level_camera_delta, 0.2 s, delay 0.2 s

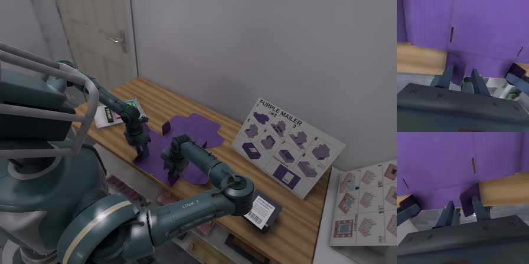R -43 766 563, -19 97 13, 82 23 -53, 42. L -179 767 652, 20 97 -12, 82 -23 -52, 42. Base. Camera 821, 7 68 73, 99 -10 0

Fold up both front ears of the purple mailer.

R482525512501500503499 L518525488498500498499 B500500500
